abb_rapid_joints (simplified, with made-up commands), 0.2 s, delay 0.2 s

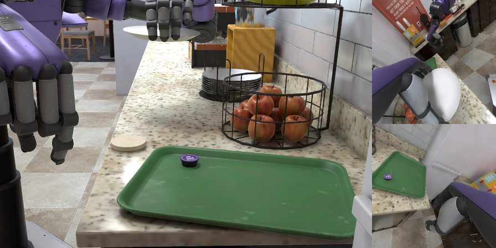R joints 100 48 -88 117 61 -79 69, 767 -254 122, 0 0 -100, 100 4 0, 33, tips 26 41 218, 26 124 220, 11 76 130, -17 70 116, -37 68 105. L joints 71 49 -29 128 90 -98 17, 570 268 262, 0 1 -100, -61 79 1, 168, tips 26 38 203, 37 -196 210, 7 -200 209, -22 -194 207, -49 -190 174. Torso joints 397. Camera 1374 -618 382, -59 74 -32, 78 63 1
T_ROB_R: MoveAbsJ [100.1,48.2,-88.2,116.5,61.2,-78.8,68.8], v10, fine, tool0;
T_ROB_R: g_MoveTo 32.8;
T_ROB_R: Set_thumb [25.9,40.8,218.1];
T_ROB_R: Set_index [26.5,123.7,219.8];
T_ROB_R: Set_middle [11.0,75.8,129.7];
T_ROB_R: Set_ring [-17.5,70.4,115.5];
T_ROB_R: Set_little [-37.2,68.3,104.5];
T_ROB_L: MoveAbsJ [70.8,48.5,-29.5,127.8,89.8,-98.0,17.2], v10, fine, tool0;
T_ROB_L: g_MoveTo 168.0;
T_ROB_L: Set_thumb [26.5,38.3,203.3];
T_ROB_L: Set_index [36.8,-195.9,209.8];
T_ROB_L: Set_middle [6.8,-200.0,208.7];
T_ROB_L: Set_ring [-21.7,-193.8,207.4];
T_ROB_L: Set_little [-49.2,-189.8,174.0];
Set_torso [396.6];

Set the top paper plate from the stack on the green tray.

T_ROB_R: MoveAbsJ [100.1,48.2,-88.2,116.4,61.4,-78.7,68.7], v10, fine, tool0;
T_ROB_R: Set_thumb [25.9,40.7,218.2];
T_ROB_R: Set_index [26.0,123.5,219.7];
T_ROB_R: Set_middle [11.0,76.1,129.2];
T_ROB_R: Set_ring [-17.6,70.2,115.0];
T_ROB_R: Set_little [-36.6,68.4,104.7];
T_ROB_L: MoveAbsJ [76.7,38.1,-37.1,123.4,80.9,-98.3,24.3], v300, fine, tool0;
T_ROB_L: Set_thumb [26.2,36.6,204.3];
T_ROB_L: Set_index [36.8,-194.8,210.3];
T_ROB_L: Set_middle [6.9,-199.3,208.9];
T_ROB_L: Set_ring [-21.8,-194.0,207.0];
T_ROB_L: Set_little [-49.1,-190.1,174.4];
